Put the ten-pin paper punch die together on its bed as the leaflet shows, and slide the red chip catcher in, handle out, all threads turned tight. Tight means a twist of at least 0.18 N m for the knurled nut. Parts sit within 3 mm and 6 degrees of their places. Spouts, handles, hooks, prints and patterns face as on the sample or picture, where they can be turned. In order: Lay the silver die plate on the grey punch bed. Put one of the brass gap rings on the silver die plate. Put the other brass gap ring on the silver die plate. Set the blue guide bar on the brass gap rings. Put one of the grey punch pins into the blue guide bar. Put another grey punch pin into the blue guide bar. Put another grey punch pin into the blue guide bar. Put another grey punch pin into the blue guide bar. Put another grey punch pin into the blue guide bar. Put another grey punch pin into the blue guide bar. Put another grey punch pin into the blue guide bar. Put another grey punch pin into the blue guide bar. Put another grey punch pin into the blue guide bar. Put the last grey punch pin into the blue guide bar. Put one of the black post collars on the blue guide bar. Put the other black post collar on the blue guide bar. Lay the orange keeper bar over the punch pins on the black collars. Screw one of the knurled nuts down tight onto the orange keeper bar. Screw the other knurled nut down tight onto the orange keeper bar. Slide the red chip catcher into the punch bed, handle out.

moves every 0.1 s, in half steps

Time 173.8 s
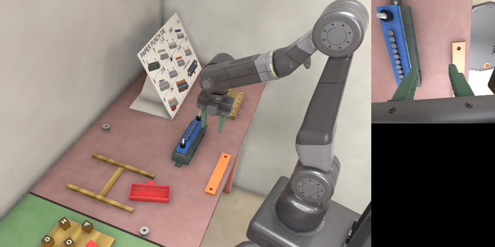C540 R534699477500600500593500464048e587581431

R530528411
R528530415
R526528427
R518520449
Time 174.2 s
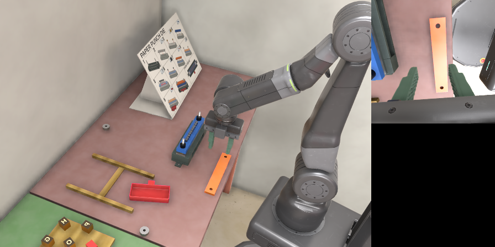C540 R540706459500600501593500464048e594580426

R511512470
R505506487
hold
hold
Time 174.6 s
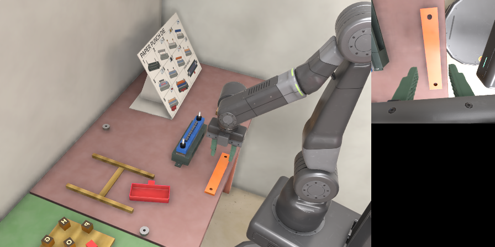C540 R541707455500600500593500464048e595580426

hold
hold
R499500502
hold
hold
R500500500
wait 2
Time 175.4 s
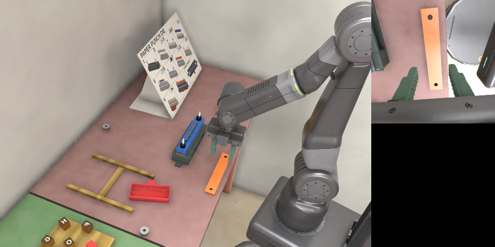C540 R541707455500600500593500464048e595580426

R500510500
R500526500
R500550500
R502568501
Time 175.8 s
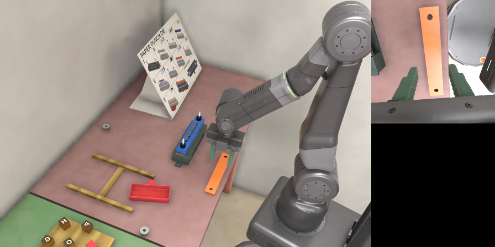C540 R541715455500600500593500464048e588580427

R502570501
R503562499
R501544498
R500526500
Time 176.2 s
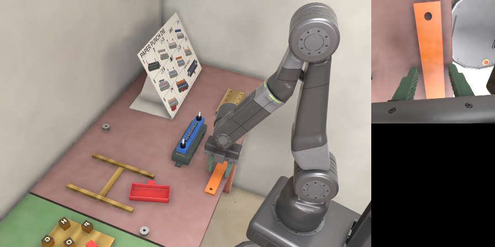C540 R541727455500600500593500464048e572584431

R500512500
hold
hold
R502498501500500500460
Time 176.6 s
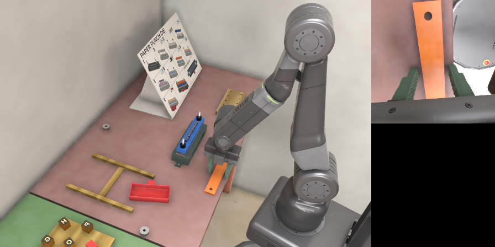C540 R541728455500600500593500464048e570585432

R502500501500500500460
R500500500500500500460
R500500500500500500460
R500498500
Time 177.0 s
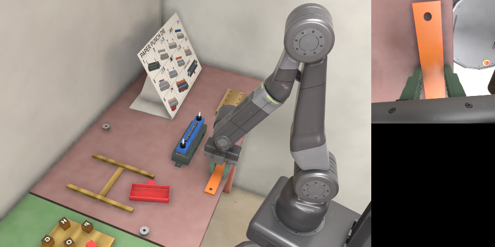C540 R541728455500600500593500464033e570585432

R500488500
R499474502
R489456517
R476442536
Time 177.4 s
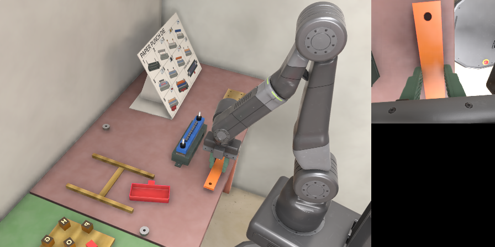C540 R539721458500600500593500464033e576583431

R463436550
R455438560
R451440565
R450442567
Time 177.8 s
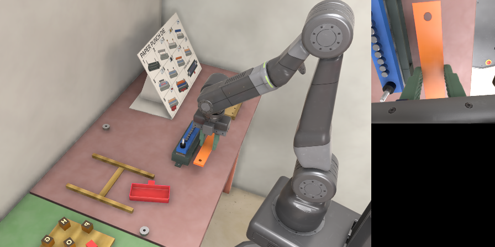C540 R531710469500600500593500464033e580582433

R448446568
R448450568
R454462564
R461476554
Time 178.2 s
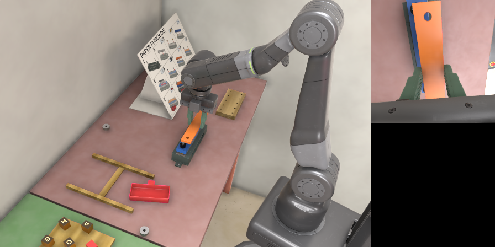C540 R519699485500600500593499464033e576584437

R475498534
R489514513
R499514502
hold
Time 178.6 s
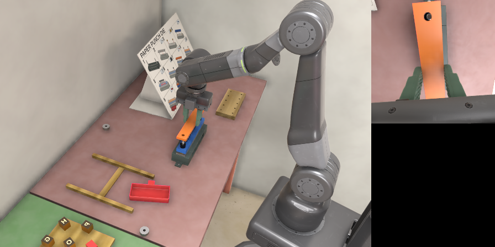C540 R516701488500600500593500464033e571586440

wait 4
R503498497
hold
hold
hold
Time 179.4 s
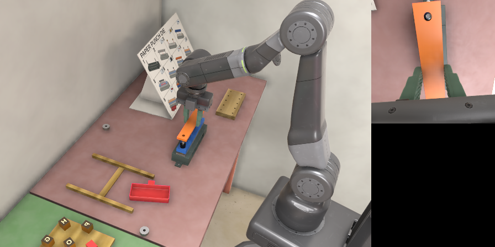C540 R517701488500600500593500464033e572585440

hold
R500502500
R500506500
R503508499502500501500
R503508499
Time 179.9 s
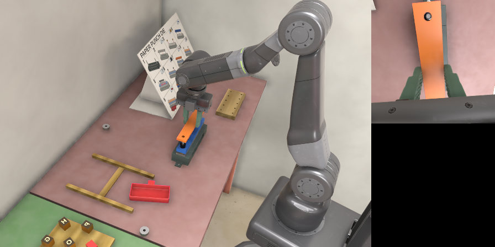C540 R517703488500600500593500464033e571586441

R503510499
R503510499
R501508498
R500508500
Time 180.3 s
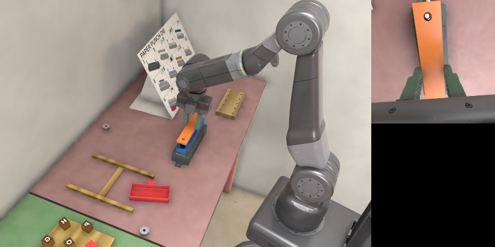C540 R517705488500600501593500464033e570586441

R500510500
R503510499
R503508499
R503508499
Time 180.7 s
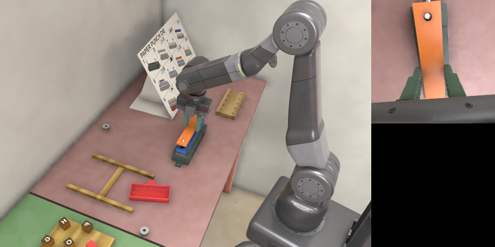C540 R517708488500600500593500464033e568587442

R501510498
R501506498
hold
hold
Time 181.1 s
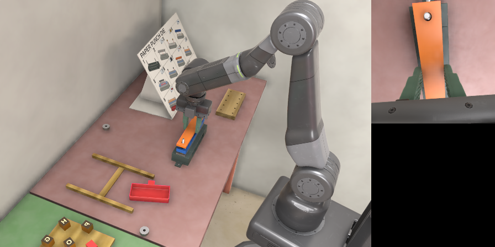C540 R517709488500600500593500464033e567587443

R501498498500500500500
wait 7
R501498498500500500515
hold
hold
hold
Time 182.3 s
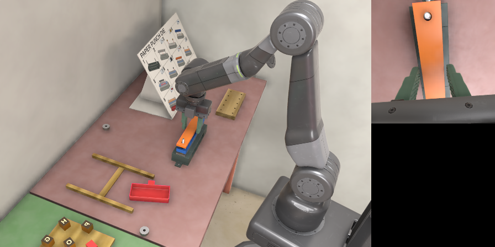C540 R517709488500600500594500465048e567587443

R503496499
R502484501
R497472501
R482474502
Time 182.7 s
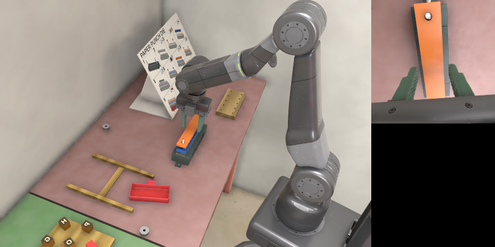C540 R516706488500600500593500465048e569587442

R462482505
R431498514
R406510519500500500493
R393518521
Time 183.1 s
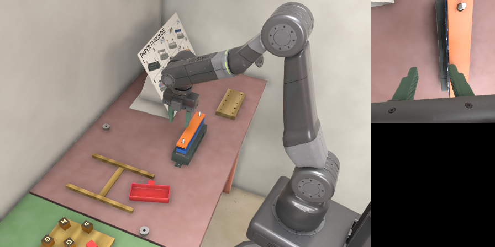C540 R503705491501600500593500465048e560591444

R393518521
R393520521
R395522522
R395524522
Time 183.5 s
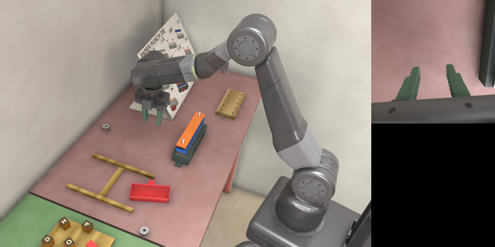C540 R479710495501600500593499465041e543602450

R393524519
R393524519
R395524522
R396524522
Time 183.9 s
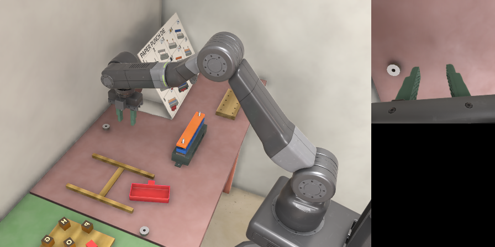C540 R456715500501600500593499465041e526618454

R404522519
R427516514
R452510510
R479504505
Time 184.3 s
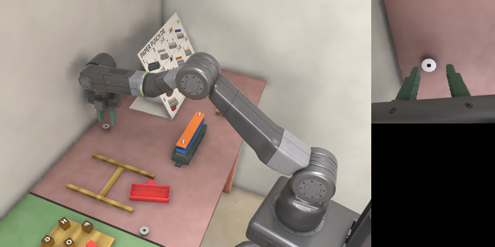C540 R439719503501600500593499465041e515634457

R496500501
hold
R502498501
R502500501
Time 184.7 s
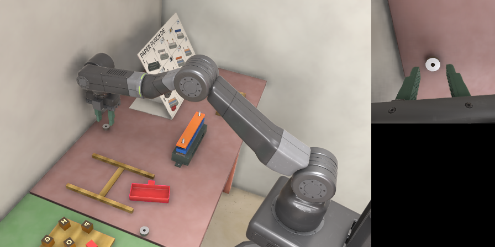C540 R439720503500600500593500465041e515635457

R502508501
R502518501
R502528501
R502530501
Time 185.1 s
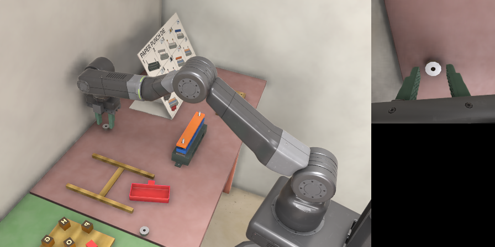C540 R439724503500600500593500465041e514636457

R502524501
R502514501
R503506499
hold
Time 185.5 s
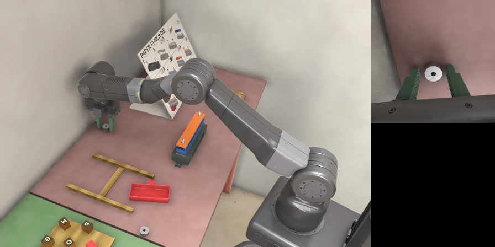C540 R438727503500600500593500465041e513638457

hold
R502498501500500500460
hold
hold
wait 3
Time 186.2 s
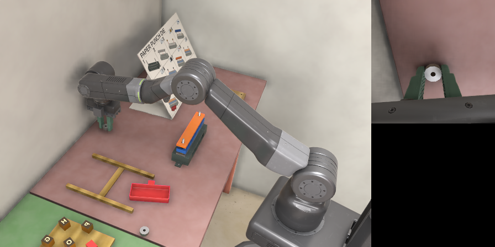C540 R438727503500600500593500465024e513638457

R503496499
R503482499
R503462499
R511432500499498502500
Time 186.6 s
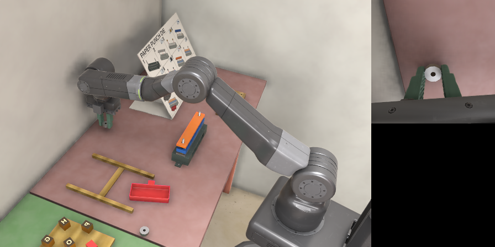C540 R439722503500600500594500465024e514636457

R521408501499496502500
R538398501500492500500
R552404502501488498500
R571416502500482500500
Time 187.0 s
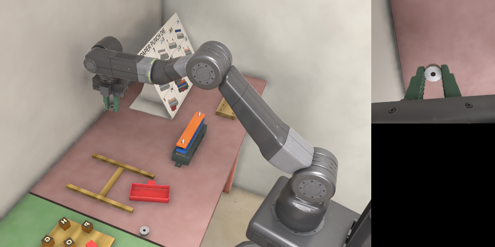C540 R447702504500600500596500472024e522623455

R586428503500478500500
R597444503500476500500
R603458503501476498500
R607470502501474498500
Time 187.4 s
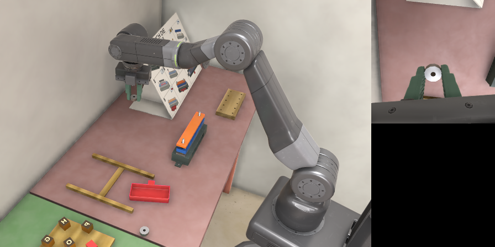C540 R465692504500600501599501487024e538606453

R609480503498472499500
R611490504498472499500
R611498504500472500500
R612504502501472498500
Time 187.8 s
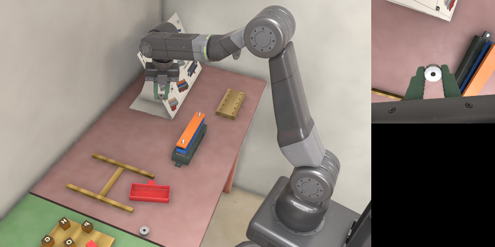C540 R492690505499600500599501510024e555595450

R611510504501474498500
R609518503500474500500
R606524502500474500500
R597530503501476498500
